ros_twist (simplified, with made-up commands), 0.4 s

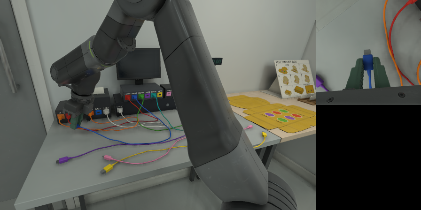R 564 362 869, 18 30 -94, 86 -51 0, 15. Base. Camera -60 241 1195, 87 -31 -39, -32 -95 3

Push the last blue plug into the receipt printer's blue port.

twist: {linear: {x: 0.078, y: -0.069, z: 0.009}, angular: {x: 0.01, y: -0.03, z: -0.69}}
gripper: {position: 0.000}
cmd_vel: {linear: {x: 0.000, y: 0.000}, angular: {z: 0.000}}
